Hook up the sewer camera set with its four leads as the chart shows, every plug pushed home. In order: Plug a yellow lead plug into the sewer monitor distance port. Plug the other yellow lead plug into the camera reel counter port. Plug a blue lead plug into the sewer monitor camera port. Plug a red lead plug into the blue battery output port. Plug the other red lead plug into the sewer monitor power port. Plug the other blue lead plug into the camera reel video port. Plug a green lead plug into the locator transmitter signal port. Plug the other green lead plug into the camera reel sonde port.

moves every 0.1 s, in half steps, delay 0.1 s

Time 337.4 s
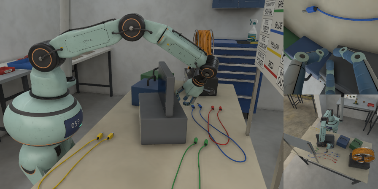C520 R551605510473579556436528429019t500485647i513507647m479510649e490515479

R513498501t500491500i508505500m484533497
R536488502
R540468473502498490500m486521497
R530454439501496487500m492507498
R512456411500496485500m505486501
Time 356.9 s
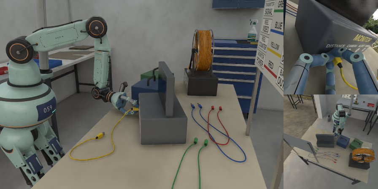C520 R492614508581513442441502419001t500499640i511504645m488505644e445519540

R519504491493500501500
hold
R519504491
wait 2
R515502491
R509502493
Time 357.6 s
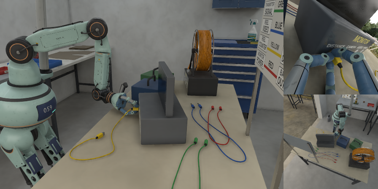C520 R492614508580510442441498419001t500499640i510504645m488505644e445521541

R504502495
R499502497
R496500498
R492500499t500511493i476489484m523489485
R491500501t500504498i491496496m509496496
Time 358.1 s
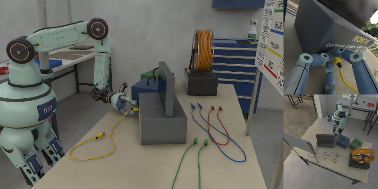C520 R492614508581510442442498419001t500498641i510503645m488504644e445520541

R491500501t500499500i501501500m499501500
R491500501t500497499i502502499m498502499
Rt500496499i504503499m496503499
R494500499t500487502i505506500m494506500
R496502500t500487504i505506501m493508501
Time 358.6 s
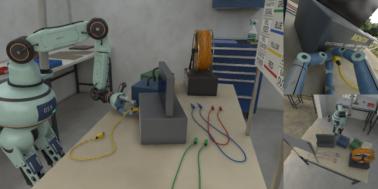C520 R490614508581511442442498419008t500494641i514505645m485505644e445520541

R496502500t500489504m492509502
Rt500494503m491508502
Rt500495503i501501501m491506503
R500504500t500495502m491505502
R500504500503500499500t500494503m491503502
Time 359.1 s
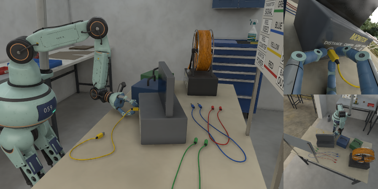C520 R490613508580511441441498419025t500483645i518510646m481514646e445519541

R496504498516502498500
R493502497528506497500t500493503m491501501
R493502497535508495500t500494502
R493502497537508494500m492499501
R493502497536508496500m492498501
